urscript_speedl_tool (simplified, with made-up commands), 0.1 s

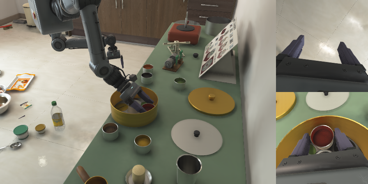R 40 631 808, 75 57 -34, -41 0 -91, 68. L -167 816 1533, 12 99 -11, -99 12 -6, 94. Base. Camera 1352, 0 56 83, 100 0 0

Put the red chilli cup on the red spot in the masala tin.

right: speedl(in_tool([0.000, 0.000, 0.000, 0.00, 0.00, 0.00]), a=5)
right: rq_move(46)
left: speedl(in_tool([0.000, 0.000, 0.000, 0.00, 0.00, 0.00]), a=5)
left: rq_move(0)
set_base([0.000, 0.000, 0.00])
